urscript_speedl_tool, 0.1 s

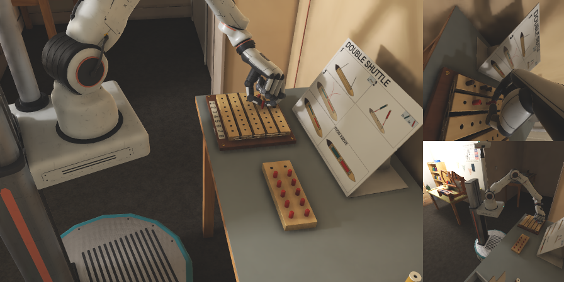R 187 786 1086, -10 90 -43, 92 -7 -38, 0, tips 24 52 154, 27 79 156, 9 64 89, -14 60 80, -31 59 73. Camera 834, 1 66 76, 100 -2 0

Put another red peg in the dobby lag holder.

speedl(in_tool([0.000, 0.000, 0.000, 0.00, 0.00, 0.00]), a=5)
rq_move(255)
set_thumb([0.000, 0.000, 0.000])
set_index([0.000, 0.000, 0.000])
set_middle([0.000, 0.000, 0.000])
set_ring([0.000, 0.000, 0.000])
set_little([0.000, 0.000, 0.000])
